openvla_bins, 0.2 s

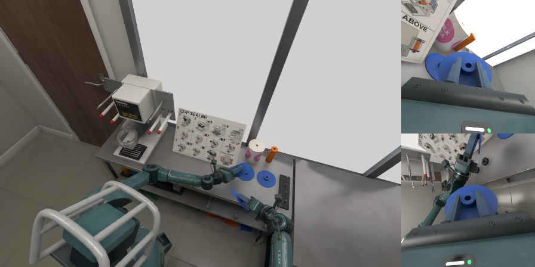R 192 292 897, -50 -18 85, 64 59 49, 31. L 211 192 1108, 85 -28 44, 46 2 -89, 29. Base. Camera 1077, 3 -64 -76

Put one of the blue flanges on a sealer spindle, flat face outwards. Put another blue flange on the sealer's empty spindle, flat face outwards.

110 123 107 119 101 137 0 117 107 123 115 152 120 0 128 128 128
